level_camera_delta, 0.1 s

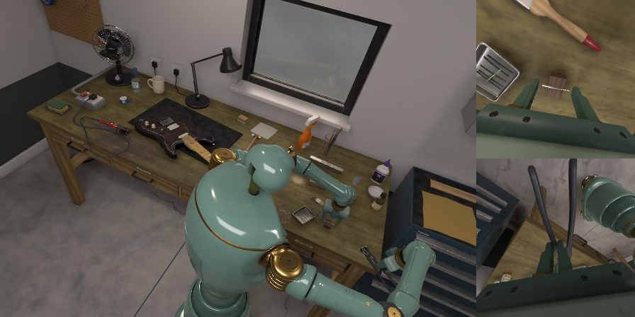R 700 1080 582, -15 95 28, -89 -1 -45, 9. L 587 1192 856, 0 100 0, 93 0 -37, 62. Base. Camera 1225, 8 69 72, 99 -12 0

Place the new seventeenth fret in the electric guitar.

R500499500500500500491 L501501500500500500497
